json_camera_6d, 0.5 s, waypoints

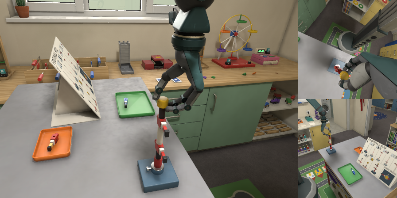R 39 6 475, -63 66 41, 77 59 24, 25, tips 15 24 124, 24 64 126, 6 63 125. Base. Camera 1282, 4 -88 -47
{"arm": {"position": [0.039, 0.006, 0.475], "rotation": [0.078, -0.467, 0.881, 0.771, 0.588, 0.244], "gripper": 0.025, "thumb": [0.015, 0.024, 0.124], "index": [0.024, 0.064, 0.126], "middle": [0.006, 0.063, 0.125]}, "base": [0.000, 0.000, 0.000]}

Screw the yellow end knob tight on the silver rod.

{"arm": {"position": [0.036, 0.006, 0.474], "rotation": [0.588, -0.361, 0.724, 0.622, 0.774, -0.119], "gripper": 0.010, "thumb": [0.016, 0.032, 0.123], "index": [0.023, 0.058, 0.124], "middle": [0.006, 0.059, 0.124]}, "base": [0.000, 0.000, 0.000]}
